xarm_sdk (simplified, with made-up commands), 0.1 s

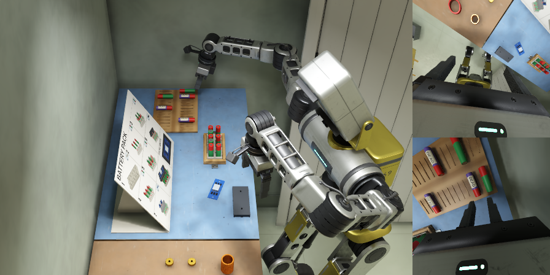R 234 -725 79, 23 -10 -97, -51 -86 -3, 27. L 341 23 334, 0 0 -100, 0 -100 0, 110. Base. Camera 831 918 1484, -26 -67 -70, -93 36 0
right.set_servo_cartesian([234.2, -724.9, 79.0, -178.4, -14.3, -30.8])
right.set_gripper_position(209)
left.set_servo_cartesian([341.0, 23.1, 334.1, 179.9, 0.0, 0.2])
left.set_gripper_position(850)
base.move(0.0, 0.0, 0.0)

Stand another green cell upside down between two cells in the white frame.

right.set_servo_cartesian([233.0, -741.0, 70.3, -185.0, -18.3, -22.4])
left.set_servo_cartesian([340.8, 23.0, 334.7, 179.9, 0.0, 0.1])
